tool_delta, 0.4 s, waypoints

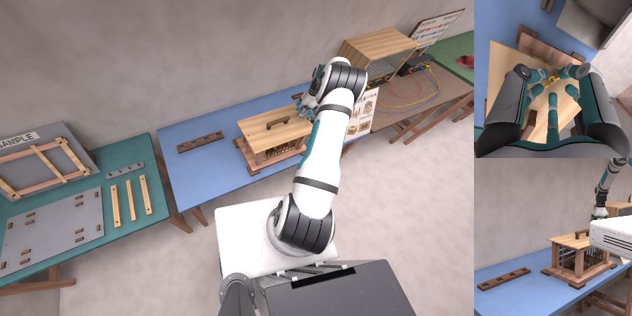R 381 772 728, 0 100 0, -8 0 -100, 41, tips 0 -25 147, 26 -8 145, 18 26 146, -17 23 146, -25 -8 146. Base. Camera 1004, 0 87 50, 100 0 0

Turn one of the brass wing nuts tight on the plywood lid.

R501504491500500425505t500497500i502499501m501501500r499502500l497499501 B500500500
